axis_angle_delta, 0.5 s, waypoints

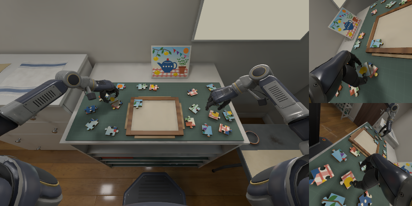R 460 -308 67, 0 4 -100, -7 100 4, 33, tips 15 14 125, 15 79 125, 6 44 74, -10 40 66, -21 39 59. L 528 234 70, 2 -1 -100, -68 74 -2, 27, tips 15 -17 125, 15 -75 125, 6 -44 68, -10 -41 61, -21 -40 56. Base. Head 0 54. Camera 106 0 605, 59 0 -81, 0 -100 0

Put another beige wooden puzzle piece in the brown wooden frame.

right position: -1.5 -8.8 -1.1; rotation: -0.99 0.12 0.00 0.5; gripper: 3.3; thumb: 0.0 0.0 0.0; index: 0.0 -0.1 0.0; middle: 0.0 0.0 0.0; ring: 0.0 0.0 0.0; little: 0.0 0.0 0.0
left position: -2.0 -5.5 0.0; rotation: -0.01 0.00 -1.00 47.7; gripper: 1.2; thumb: 0.0 -0.3 -0.1; index: 0.0 0.3 0.0; middle: 0.0 0.0 0.1; ring: 0.0 0.0 0.1; little: 0.0 0.0 0.0
base: 0.0 0.0 0.0
